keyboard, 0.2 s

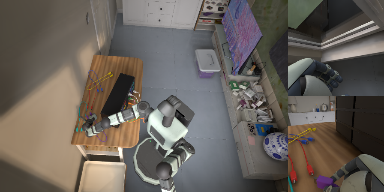R -403 1623 841, -43 65 63, 82 -1 57, 1, tips 13 30 105, 14 50 106, 5 37 56, -8 34 51. L 306 1525 67, -1 93 37, -71 -27 65, 24, tips 12 -21 104, 18 -58 106, 3 -57 105, -10 -58 102. Base. Camera 1658, 5 83 55, 100 -5 0

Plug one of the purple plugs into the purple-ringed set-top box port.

R> r16 x1 L> x1
